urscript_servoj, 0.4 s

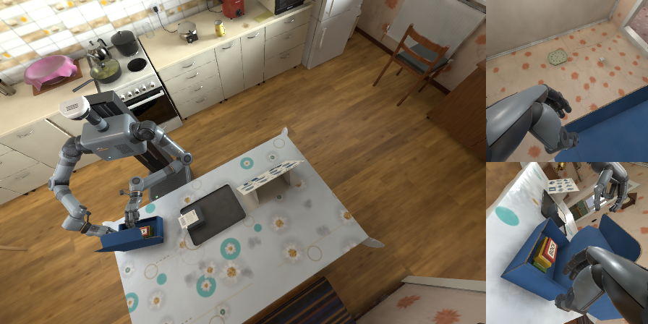R joints 25 52 -27 114 70 -53 -39, 590 -137 121, 38 8 -92, 24 95 19, 39, tips 16 19 124, 26 75 125, 6 74 125, -13 40 66. L joints 19 35 -41 124 -38 -59 77, 587 81 282, 80 -13 -58, -60 -10 -80, 39, tips 17 -19 123, 26 -75 124, 6 -75 124, -13 -40 66. Torso joints 595. Base. Camera 936 695 1403, -45 4 -89, 22 97 -7
servoj([0.4284, 0.9006, -0.4780, 1.9902, 1.2201, -0.9302, -0.6847]) # right
rq_move(151) # right
set_thumb([0.016, 0.019, 0.124]) # right
set_index([0.026, 0.075, 0.125]) # right
set_middle([0.006, 0.074, 0.125]) # right
set_ring([-0.013, 0.040, 0.066]) # right
servoj([0.3230, 0.6025, -0.7073, 2.1699, -0.6590, -1.0256, 1.3370]) # left
rq_move(151) # left
set_thumb([0.017, -0.019, 0.123]) # left
set_index([0.026, -0.075, 0.124]) # left
set_middle([0.006, -0.075, 0.124]) # left
set_ring([-0.013, -0.040, 0.066]) # left
set_torso([0.595])
set_base([0.000, 0.000, 0.0000])

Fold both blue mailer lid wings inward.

servoj([0.3827, 0.8899, -0.3794, 1.9551, 1.2951, -0.9189, -0.4985]) # right
set_thumb([0.016, 0.018, 0.124]) # right
set_middle([0.006, 0.075, 0.125]) # right
servoj([0.2540, 0.7551, -0.4566, 2.2405, -0.1525, -0.9154, 1.3238]) # left
rq_move(150) # left
set_index([0.026, -0.074, 0.124]) # left
set_middle([0.006, -0.074, 0.124]) # left
set_base([0.000, 0.000, -0.0001])
